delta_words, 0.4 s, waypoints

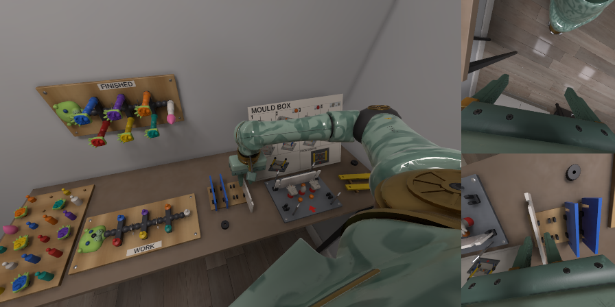R 53 496 367, -1 100 -1, -97 -1 -25, 24. L -463 451 -185, 0 100 2, 47 2 -88, 110. Base. Head -36 44. Camera 581, 0 70 72, 100 0 0

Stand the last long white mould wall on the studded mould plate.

R right 2 down 29 away 3 tipaway 0 L right 0 B500500500
